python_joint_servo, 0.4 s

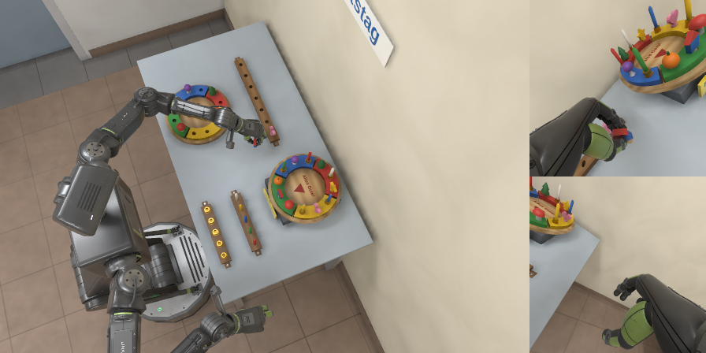R joints 59 111 -64 132 69 -48 44, 351 -431 234, 5 -1 -100, 99 -15 5, 60, tips 15 9 125, 24 84 126, 6 84 125, -10 40 66, -21 39 60. L joints 62 44 -69 85 54 -52 25, 607 209 109, 6 -1 -100, -95 31 -6, 7, tips 15 -35 124, 24 -55 126, 6 -58 125, -10 -43 56, -22 -42 51. Torso joints 454. Base. Camera 347 -509 1712, 14 33 -93, 93 -37 1
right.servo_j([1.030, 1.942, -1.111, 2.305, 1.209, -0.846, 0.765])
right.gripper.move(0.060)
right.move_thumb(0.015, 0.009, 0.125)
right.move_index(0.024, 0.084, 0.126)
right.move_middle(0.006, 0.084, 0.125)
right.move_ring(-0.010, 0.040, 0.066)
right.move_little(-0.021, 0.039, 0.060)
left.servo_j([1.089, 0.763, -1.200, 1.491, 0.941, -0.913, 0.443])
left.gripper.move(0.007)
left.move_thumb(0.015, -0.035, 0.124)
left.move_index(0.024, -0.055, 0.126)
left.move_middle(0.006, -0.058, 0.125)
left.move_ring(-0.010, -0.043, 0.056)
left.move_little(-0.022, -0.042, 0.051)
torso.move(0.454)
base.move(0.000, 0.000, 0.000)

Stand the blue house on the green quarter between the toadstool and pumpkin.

right.servo_j([1.030, 1.941, -1.111, 2.304, 1.209, -0.847, 0.765])
right.move_index(0.024, 0.085, 0.126)
right.move_middle(0.006, 0.085, 0.125)
right.move_ring(-0.010, 0.040, 0.065)
left.servo_j([0.981, 1.078, -1.144, 1.817, 0.918, -0.922, 0.592])
left.gripper.move(0.000)
left.move_thumb(0.017, -0.050, 0.119)
left.move_index(0.022, -0.047, 0.122)
left.move_middle(0.006, -0.053, 0.122)
left.move_ring(-0.011, -0.043, 0.055)
left.move_little(-0.021, -0.041, 0.052)
